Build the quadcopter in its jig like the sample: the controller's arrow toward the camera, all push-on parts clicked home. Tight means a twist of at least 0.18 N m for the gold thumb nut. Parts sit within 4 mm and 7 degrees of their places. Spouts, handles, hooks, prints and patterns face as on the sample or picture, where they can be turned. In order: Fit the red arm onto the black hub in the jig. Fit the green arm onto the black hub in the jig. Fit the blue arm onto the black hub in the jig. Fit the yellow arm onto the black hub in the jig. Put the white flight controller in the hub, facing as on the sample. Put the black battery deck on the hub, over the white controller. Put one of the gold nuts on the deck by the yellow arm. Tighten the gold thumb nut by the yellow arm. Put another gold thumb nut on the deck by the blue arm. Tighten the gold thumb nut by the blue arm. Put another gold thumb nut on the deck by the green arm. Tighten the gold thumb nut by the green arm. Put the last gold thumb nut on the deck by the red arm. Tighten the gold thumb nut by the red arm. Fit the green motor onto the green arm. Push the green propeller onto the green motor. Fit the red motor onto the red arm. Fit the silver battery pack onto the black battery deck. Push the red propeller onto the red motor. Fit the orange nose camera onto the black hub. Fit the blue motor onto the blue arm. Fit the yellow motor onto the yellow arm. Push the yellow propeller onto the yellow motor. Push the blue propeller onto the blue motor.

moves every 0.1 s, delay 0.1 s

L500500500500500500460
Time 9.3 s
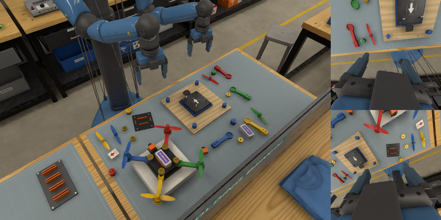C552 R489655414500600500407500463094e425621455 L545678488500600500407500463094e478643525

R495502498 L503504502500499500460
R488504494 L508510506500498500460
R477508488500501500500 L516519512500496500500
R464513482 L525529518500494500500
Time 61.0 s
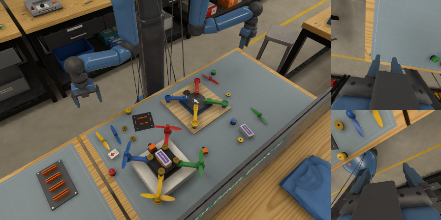C552 R412706423500600500408500460091e458668485 L621705539500600500422500438033e545667532

R518507469500470500460
R520507465500466500471
R520507464500466500500
R519507464499466500500
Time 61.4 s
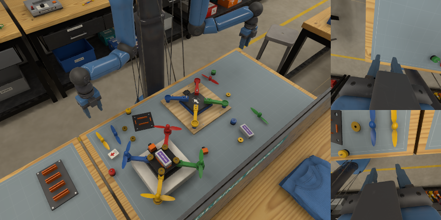C552 R421709409500600501439500421054e454668479 L622705539500600500422500438033e545667532

R520505465499466499500
R520504465500466499500
R520503464500465500500
R520502464499466500500
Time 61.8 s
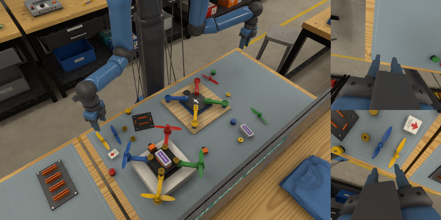C552 R430712393500600501488501401048e451667468 L622705539500600500422500438033e545667532

R520501465499466500500
R520501465500466500500
R519502465500466499500
R519505465499466499500
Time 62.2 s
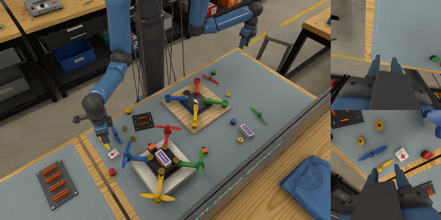C552 R439713377500600501540501408048e451664455 L622705539500600500422500438033e545667532

R518509467499468500500
R514513476500477500500
R508514487500487500500
R503509495
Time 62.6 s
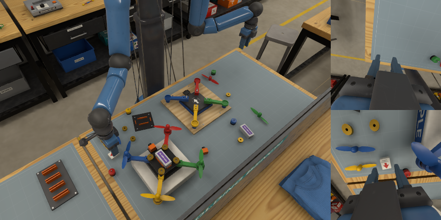C552 R445717367500600501568501427048e452661447 L622705539500600500422500438033e545667532

R500502499499499500500
hold
hold
R499504501500500499494
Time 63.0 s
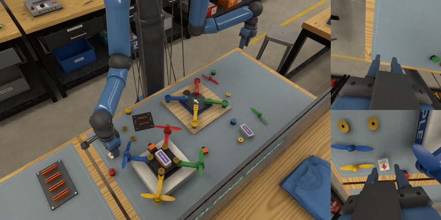C552 R445719366500600500570500429048e452660446 L622705539500600500422500438033e545667532

R499509502
R498515504500501500500
R498518504
R498515503
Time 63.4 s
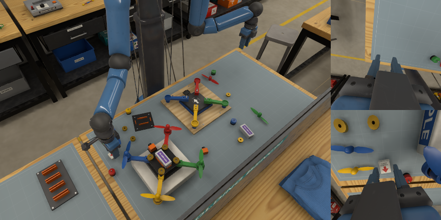C552 R445725367500600500570500428042e452661447 L622705539500600500422500438033e545667532

R499511502
hold
R500501500
hold
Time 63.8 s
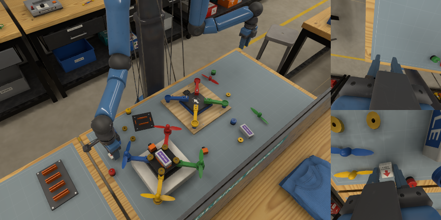C552 R445728368500600500570500428042e452661447 L622705539500600500422500438033e545667532

hold
R500500500500500500460
R500500500500500500460
R500499500500500500460
hold
R500500500500500500464
hold
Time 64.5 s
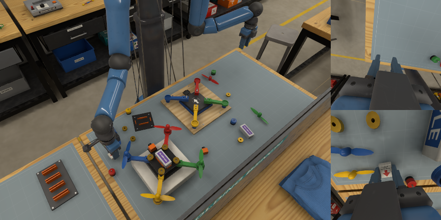C552 R445728368500600500570500428033e452661447 L622705539500600500422500438033e545667532

R500496500
R500488500
R502475503500502500500
R506463508500504500500
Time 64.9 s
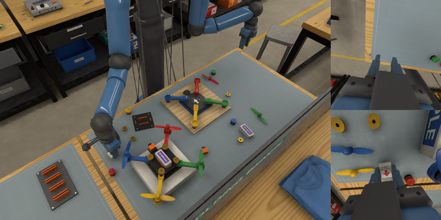C552 R445722368500600500569500428033e452661448 L622705539500600500422500438033e545667532

R513460516500507500500
R521466525500512500500
R528478533501516499500
R532489537501518499500
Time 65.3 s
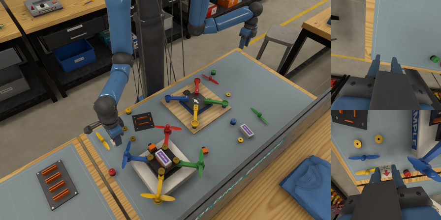C552 R453707378500600499556499417033e455664457 L622705539500600500422500438033e545667532

R535497537501519500500
R538500536500520500500
R539500534500520499500
R541500531501520499500
